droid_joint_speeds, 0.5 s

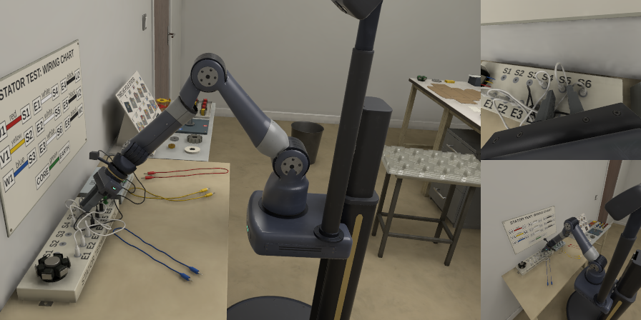R joints -1 51 85 82 18 -101, 678 76 77, 63 32 -71, 45 -89 0, 25. Torso joints 508. Base. Camera 274 1225 794, -4 -91 -42, -100 2 7

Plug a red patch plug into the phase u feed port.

[0.19, -0.47, 0.29, -0.50, 0.16, 0.91, 0.77, 0.000, 0.000, 0.000, 0.000]
